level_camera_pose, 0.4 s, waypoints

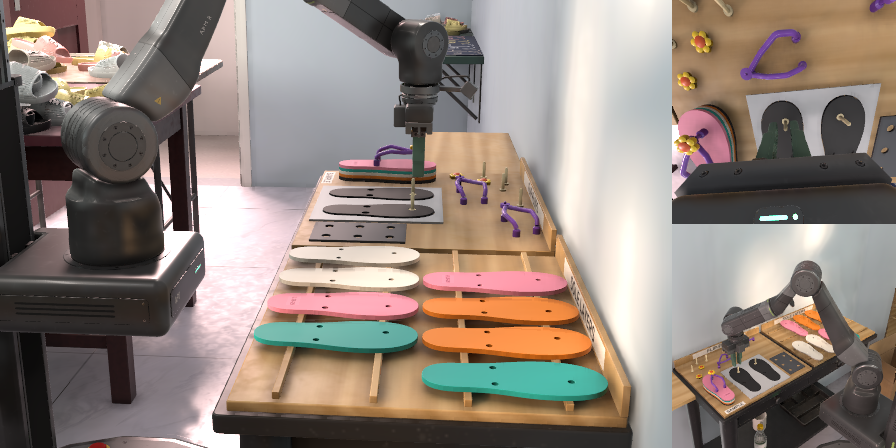R 146 391 1599, 0 100 0, -10 0 -100, 17. Base. Camera 459, 0 30 96, 100 1 0
R537598650500600500490500400017 B500500500

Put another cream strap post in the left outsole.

R572597659500600500490500400017
